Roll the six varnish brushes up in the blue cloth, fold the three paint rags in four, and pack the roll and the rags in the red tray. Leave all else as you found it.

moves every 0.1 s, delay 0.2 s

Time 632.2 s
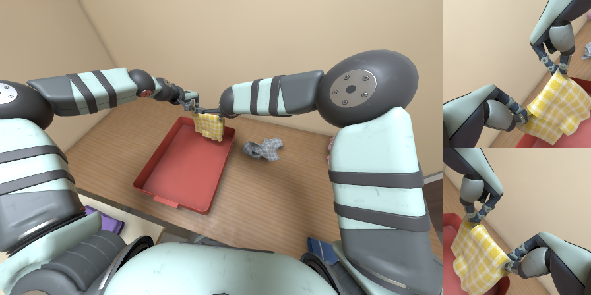C555 R501609366483597517516485598000t513529606i521542605m507542605r492536547e544527288 L473609375515599507455513412000t509469605i517462604m505457605r491464547e412540296 E505555

R503511505 L503512505502500500500i499509496
R502503500
hold
Li498503498
hold
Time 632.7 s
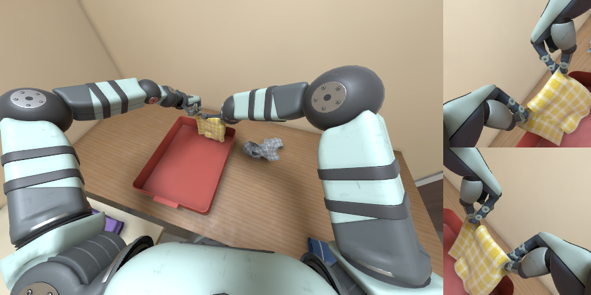C555 R502616370482596520516482597000t513529606i521542605m507542605r492536547e543533292 L474616378515598509455515412000t510467604i518467602m505456605r491464547e414546300 E505555

hold
L502499500
R501499499
hold
R501499499
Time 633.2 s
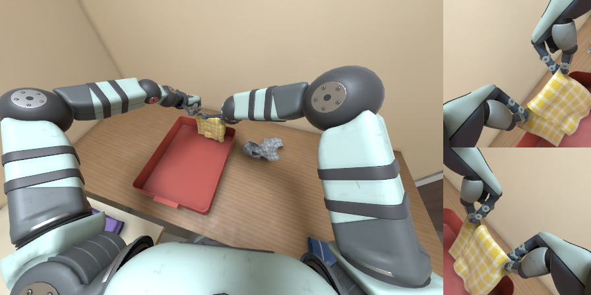C555 R502616370482596520516483597000t513529606i521542605m507542605r492536547e543533292 L475616379515598509455515412000t510467604i518467602m505456605r491464547e414546300 E505555

hold
hold
hold
hold
hold
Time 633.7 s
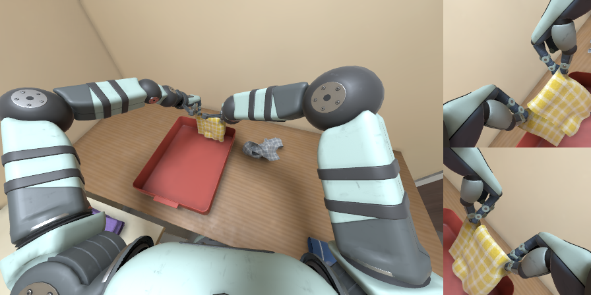C555 R502616370482596520516483597000t513529606i521542605m507542605r492536547e543533292 L475616379515598509455515412000t510467604i518467602m505456605r491464547e415546300 E505555

hold
hold
hold
hold
hold
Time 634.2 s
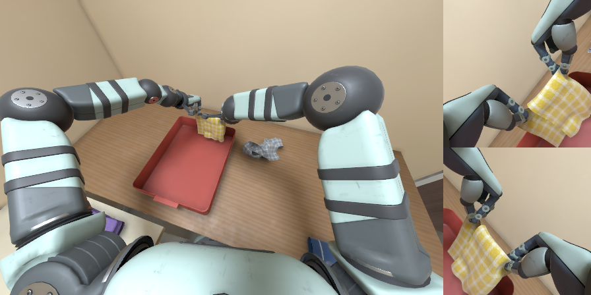C555 R502616370482596520516483597000t513529606i521542605m507542605r492536547e543533292 L475616379515598509455515412000t510467604i518467602m505456605r491464547e415546300 E505555

hold
hold
L501500499
R501502499 L502502499
R502504500 L502503500
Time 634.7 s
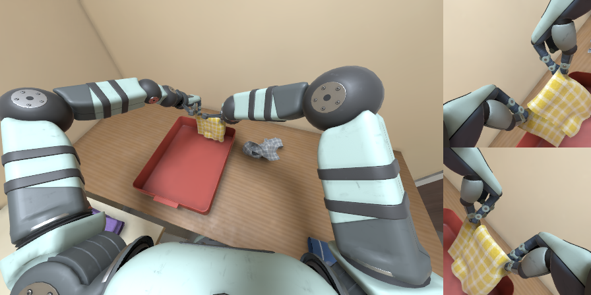C555 R502616370482596520516483597000t513529606i521542605m507542605r492536547e543533292 L475616379515598509455515412000t510467604i518467602m505456605r491464547e415546300 E505555

R502504501 L501504501501500499500
R502504501501499501500 L501505500
R501504500 L501505499
R501505499501500500500 L502504499
R501505499 L502504499501500500500
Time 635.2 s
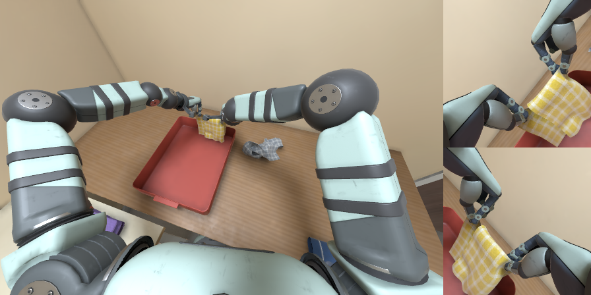C555 R502619371481596521515482597000t513529606i521542605m507542605r492536547e544534293 L475618379516598510455516412000t510467604i518467602m505456605r491464547e415548301 E505555

R501505499 L501505499
R501504498501500500500 L500505498
R500504497 L500504497501500500500
R500504495501500499500 L500503495
R500503495 L500503495501500499500
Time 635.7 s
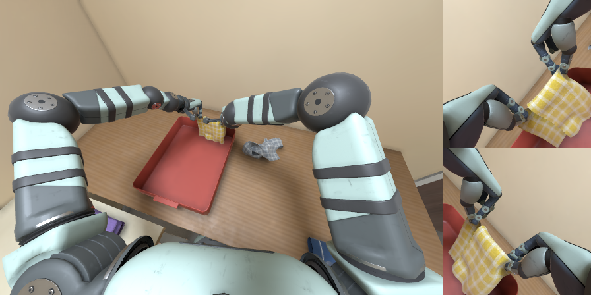C555 R502622371481596522515481597000t513529606i521542605m507542605r492536547e543536294 L475621379516598511455517412000t510467604i518467602m505456605r491464547e415549302 E505555

R500503495501500500500 L500503495502500499500
R499503495501500500500 L499503495
R499503494501500499500 L499503495
R499502494 L500502494
R499502494 L499502494501500500500
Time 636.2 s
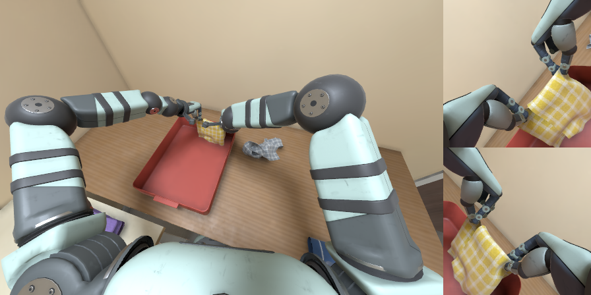C555 R501624369483596523515479597000t513529606i521542605m507542605r492536547e542537294 L474624378517598513455520413000t510467604i518467602m505456605r491464547e413551301 E505555

R500502494501500500500 L499502494
R500502494501500499500 L499502494501500500500
R499502494 L499502494
R499502494501500500500 L500502494501500500500
R499502494 L500502494
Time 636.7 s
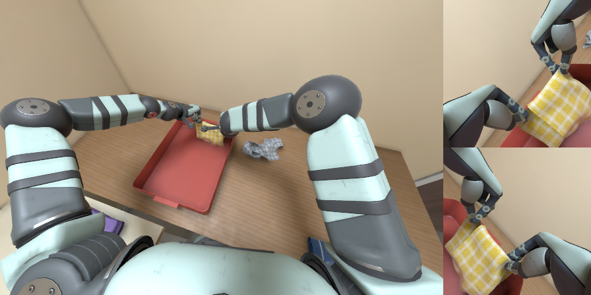C555 R501625366484596525514478596000t513529606i521542605m507542605r492536547e540537294 L473625375518597514455521413000t510467604i518467602m505456605r491464547e410551300 E505555

R500503494501501499500 L500502494501500500500
R500503494 L499502494
R499502494 L499503495501500499500
R499502495501500500500e501505503 L499503495
R500503495e503506504 L500503494501500500500
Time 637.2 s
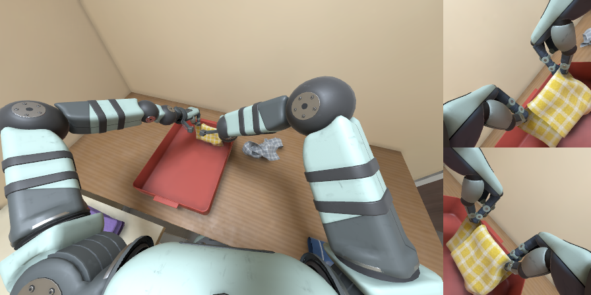C555 R500627364485595526515476596000t513529606i521542605m507542605r492536547e539537294 L473627372518597516455522413000t510467604i518467602m505456605r491464547e408552299 E505555

R500503495e503506504 L500502494
R499502494501500499500e501505503 L499502495
R500503494e500505502 L499502495501500500500
R499503495e500505502 L499502494
R499502495501500500500 L500502494
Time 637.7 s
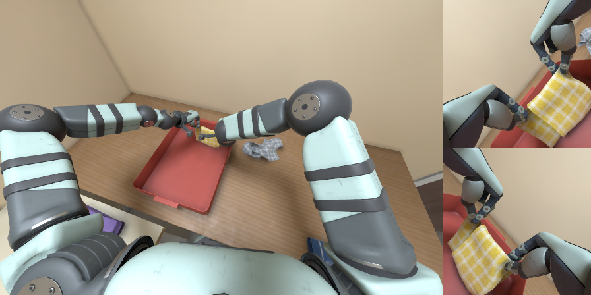C555 R499629361486595527515475596000t513529606i521542605m507542605r492536547e539540295 L472629370518597517455524414000t510467604i518467602m505456605r491464547e406553298 E505555

R500502495 L500502495501500500500
R500503494 L500503495
R499503494501500499500 L499503495
R499503494e499507503 L499503494501500499500
R499503495e502507504 L499503494
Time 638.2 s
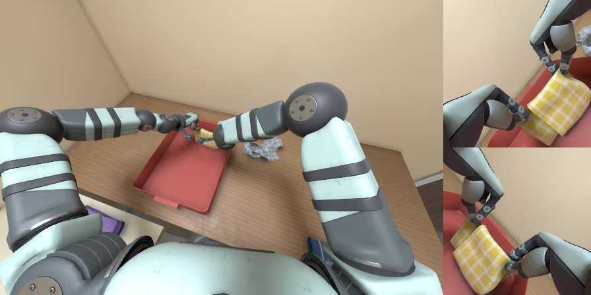C555 R498631359486595528515474595000t513529606i521542605m507542605r492536547e539541296 L472631368519597518456525414000t510467604i518467602m505456605r491464547e405554297 E505555

R500503495e501506503 L500503495
R500503495501500500500e500506502 L500503495501500500500
R500503495501500499500e500507503 L499503494
R499503495e499506502 L499502495501500500500
R499503494501500500500e497504501 L500502495
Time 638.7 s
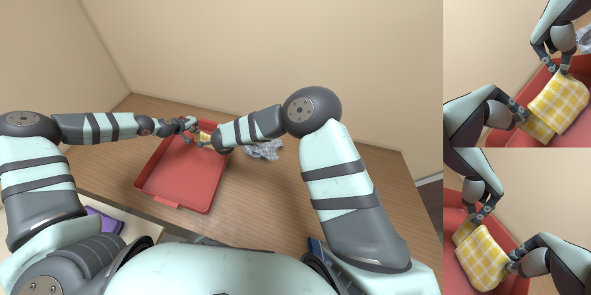C555 R498633357487595529514473595000t513529606i521542605m507542605r492536547e539543296 L471633365520596520456527414000t510467604i518467602m505456605r491464547e403556296 E505555

R499503494e496504501 L500503495501500500500
R500503495501501499500e496505501 L499503495
R500503495e499507502 L499504495
R499503495e501508503 L499503495501500500500
R500503495501500500500e501507503 L500503495
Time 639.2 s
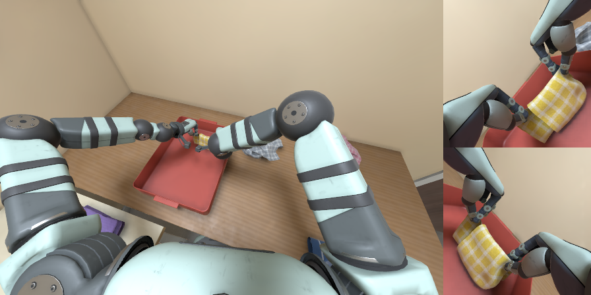C555 R497635355489595531514471595000t513529606i521542605m507542605r492536547e537545297 L470635363520596521456528415000t510467604i518467602m505456605r491464547e401557295 E505555

R500503495e499506502 L500503495501500500500
R500504494501500499500e499507502 L500503495
R499503495e500507502 L499503495501500499500
R499503495e500509503 L499503495
R500504495501500500500e500507502 L500503495501500500500
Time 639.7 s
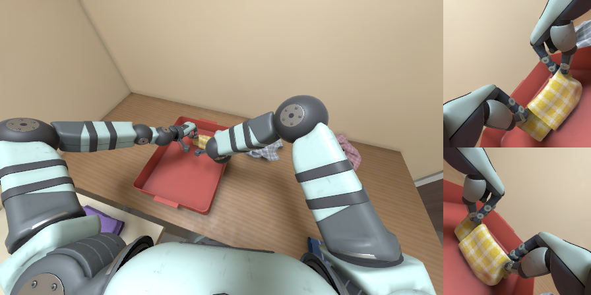C555 R496637352490594532514470594000t513529606i521542605m507542605r492536547e537549298 L469637361520595522456529415000t510467604i518467602m505456605r491464547e400559294 E505555

R500503495501500500500e500507502 L500504495
R500503495501500499500e500508502 L500504495501500500500
R500503495e499510503 L499503495
R499504495e499508502 L499503495501500500500
R499504495501501500500e500509502 L500503495
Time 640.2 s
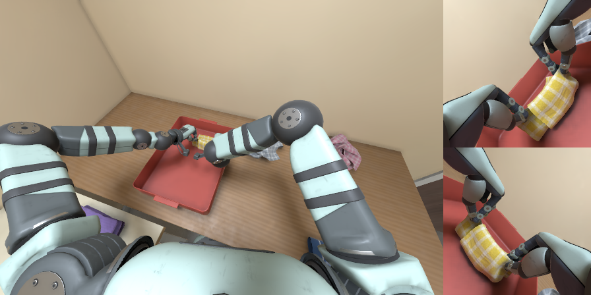C555 R496639350491594533514468594000t513529606i521542605m507542605r492536547e538552299 L469640359521595524456531416000t510467604i518467602m505456605r491464547e399561294 E505555

R500503495e499509502 L500503495501500500500
R500503496501500499500e499507501 L499503495
R499504495e500507501 L499504495501500499500
R499503495501500500500e500509502 L500503495
R500503495 L500503496501500500500
